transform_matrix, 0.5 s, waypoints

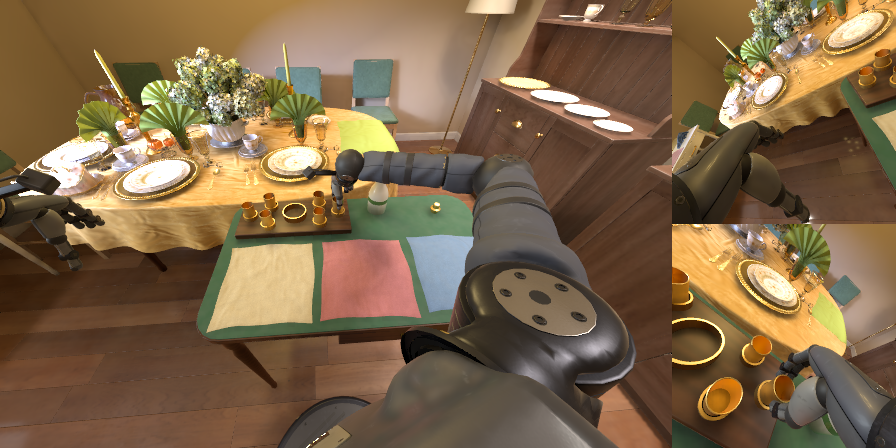R 573 -417 878, 0 0 -100, 85 -52 0, 31, tips 15 23 124, 24 69 125, 6 69 125, -10 42 56, -22 41 51. L 641 160 1023, 0 0 -100, -97 26 0, 96, tips 15 12 123, 21 -106 124, 4 -106 125, -13 -107 122, -28 -104 102. Base. Head -38 45. Camera 114 -50 1356, 56 -43 -71, -61 -79 0
right matrix: 0.519 0.855 -0.004 0.573 0.855 -0.519 -0.001 -0.417 -0.003 -0.002 -1.000 0.878; gripper: 0.031; thumb: 0.015 0.023 0.124; index: 0.024 0.069 0.125; middle: 0.006 0.069 0.125; ring: -0.010 0.042 0.056; little: -0.022 0.041 0.051
left matrix: -0.258 -0.966 -0.003 0.641 -0.966 0.258 -0.004 0.160 0.005 0.002 -1.000 1.023; gripper: 0.096; thumb: 0.015 0.012 0.123; index: 0.021 -0.106 0.124; middle: 0.004 -0.106 0.125; ring: -0.013 -0.107 0.122; little: -0.028 -0.104 0.102
base: 0.000 0.000 0.000
head: -0.662 0.786

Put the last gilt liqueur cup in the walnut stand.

right matrix: 0.519 0.855 -0.003 0.573 0.855 -0.519 -0.001 -0.417 -0.003 -0.002 -1.000 0.870; gripper: 0.016; thumb: 0.018 0.042 0.120; index: 0.023 0.058 0.123; middle: 0.006 0.060 0.122; ring: -0.010 0.043 0.056; little: -0.021 0.041 0.051
left matrix: -0.258 -0.966 -0.003 0.641 -0.966 0.258 -0.004 0.160 0.005 0.001 -1.000 1.023
